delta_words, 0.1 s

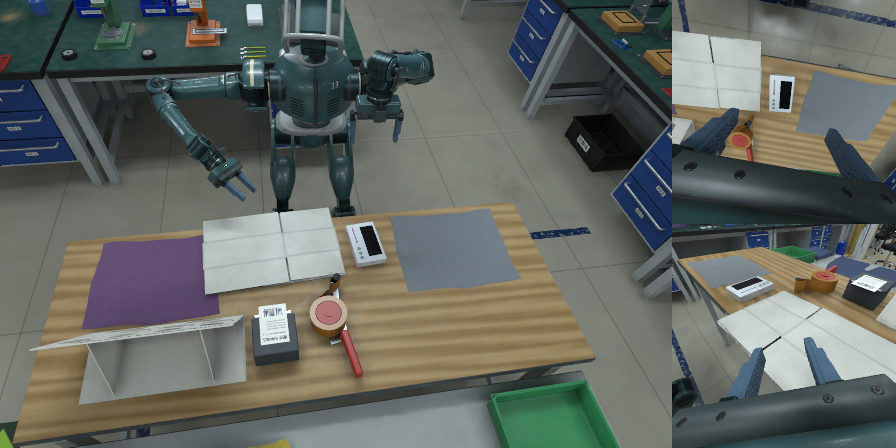R -234 1039 927, 75 41 -51, -45 -24 -86, 50. L 147 776 914, 1 100 -9, 100 -1 9, 110. Base. Camera 1167, 4 79 61, 100 -5 0

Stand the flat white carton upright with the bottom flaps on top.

R right 2 down 5 away 3 tipaway 5 cw 3 tipright 6
